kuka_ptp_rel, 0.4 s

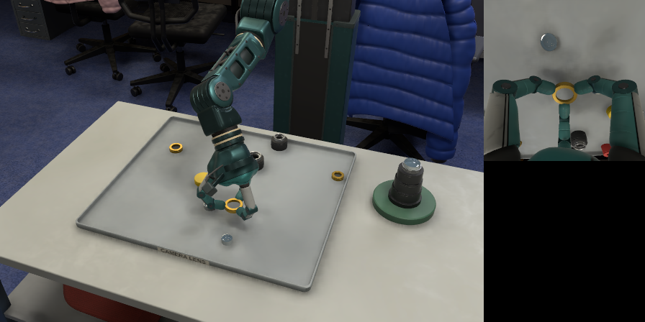R joints 5 41 39 38 -62 109, 621 9 27, 0 0 -100, -61 -80 0, 32, tips 0 -24 135, 22 13 135, -20 12 135. Torso joints 822. Base. Camera 1368 308 755, -75 -28 -60, -34 94 -1

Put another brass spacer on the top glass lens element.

PTP_REL {A1 -3.41, A2 -5.81, A3 21.48, A4 -3.65, A5 -12.54, A6 9.97}
GRIP(17.5)
